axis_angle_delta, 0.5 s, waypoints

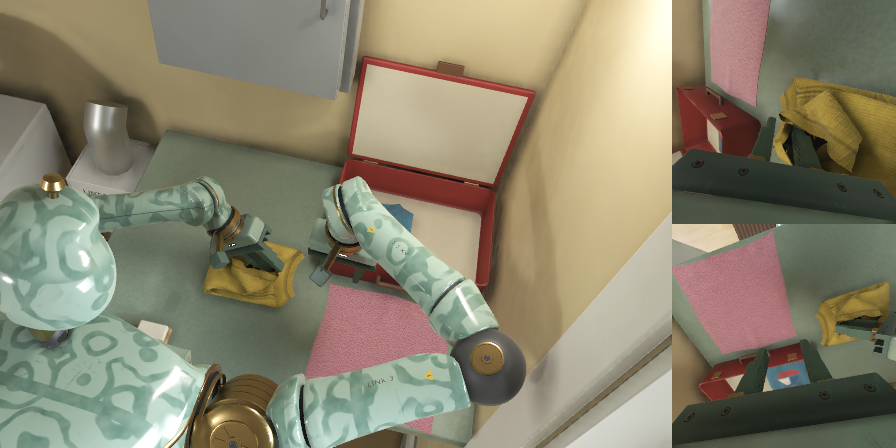R 420 -296 191, 9 0 -100, 1 100 0, 45. L 475 -151 49, 0 -65 -76, -1 76 -65, 24. Base. Camera -136 -354 1114, 57 8 -81, 25 -96 8

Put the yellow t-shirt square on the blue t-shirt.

right position: 0.0 0.0 0.0
left position: -0.1 0.5 3.5; rotation: 1.00 0.01 -0.03 8.4; gripper: 2.7
base: -0.1 -0.1 0.0
